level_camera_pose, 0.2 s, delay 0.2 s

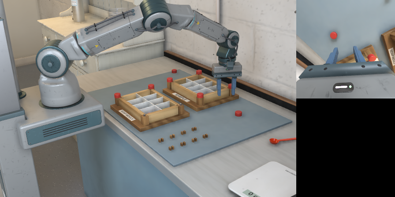R 284 641 1523, 0 100 0, -100 0 -4, 46. Base. Camera 742, -2 39 92, 100 5 0
R571660631500600500400500496046 B500500500

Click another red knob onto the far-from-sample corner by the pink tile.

R583669624501600500402501482046
